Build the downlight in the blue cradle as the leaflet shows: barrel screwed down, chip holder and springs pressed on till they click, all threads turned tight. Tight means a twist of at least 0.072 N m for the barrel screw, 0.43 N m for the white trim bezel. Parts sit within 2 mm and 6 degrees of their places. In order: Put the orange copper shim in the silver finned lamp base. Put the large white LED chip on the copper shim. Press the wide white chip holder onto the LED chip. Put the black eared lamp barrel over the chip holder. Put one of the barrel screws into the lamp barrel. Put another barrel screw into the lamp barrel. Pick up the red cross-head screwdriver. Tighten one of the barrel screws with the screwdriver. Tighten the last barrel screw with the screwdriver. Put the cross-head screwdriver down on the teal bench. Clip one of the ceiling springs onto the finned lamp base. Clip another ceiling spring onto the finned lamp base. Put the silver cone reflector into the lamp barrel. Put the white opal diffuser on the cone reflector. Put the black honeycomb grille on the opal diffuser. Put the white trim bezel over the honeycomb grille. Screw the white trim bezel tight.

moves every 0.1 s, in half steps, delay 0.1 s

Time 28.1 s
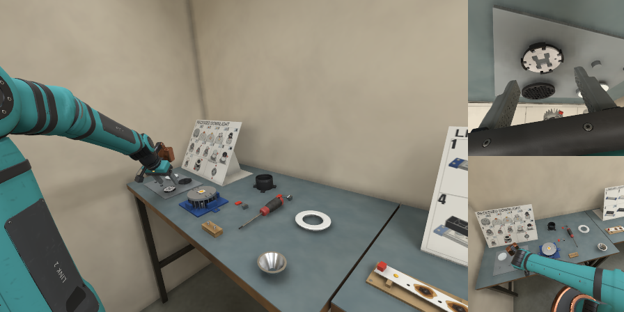C516 R414585480517585550405500532071

R500532500
R499530498
R499520498
hold
hold
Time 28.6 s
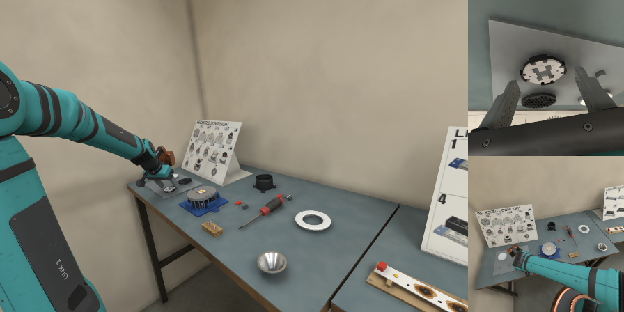C516 R414591480517585549405500532071

R499498498500500500460
R499498498500500500460
R499498498500500500460
R499498498500500500490
R499498498500500500490
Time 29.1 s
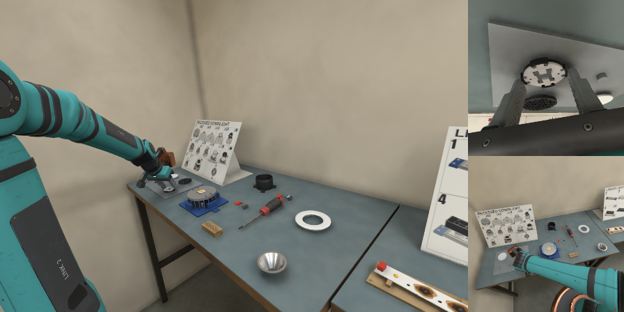C516 R414591480517585549405500532054

R499498498500500500490
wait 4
R499490498
R503482495
R514468487500504500500
R529458473500510500500
R550448455500518500500
R568440442500524500500
